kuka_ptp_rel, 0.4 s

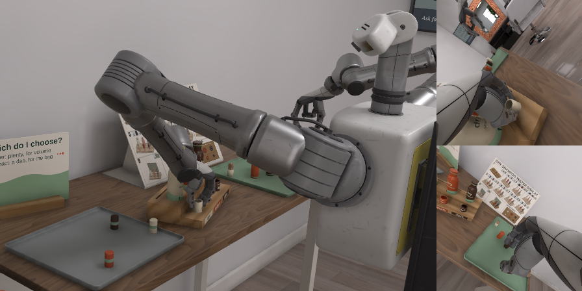R joints 59 127 -70 138 80 -36 41, 446 -502 1051, 0 0 -100, 100 1 0, 37, tips 14 24 134, 26 77 136, 7 78 136, -11 44 71. L joints 102 37 -118 111 49 -6 29, 557 -87 891, 21 -10 -97, 14 99 -7, 20, tips 16 -34 134, 26 -71 135, 7 -69 135, -11 -47 60. Torso joints 680. Base. Camera -295 1131 1497, 52 -80 -28, -82 -56 7

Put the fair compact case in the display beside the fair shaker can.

R: GRIP(37.3)
L: GRIP(22.5)
L: SET_thumb({thumb_x 1.0, thumb_y 12.5, thumb_z 3.5})
L: SET_index({index_x 1.2, index_y -9.9, index_z 2.1})
L: SET_middle({middle_x 0.1, middle_y -6.2, middle_z 1.6})
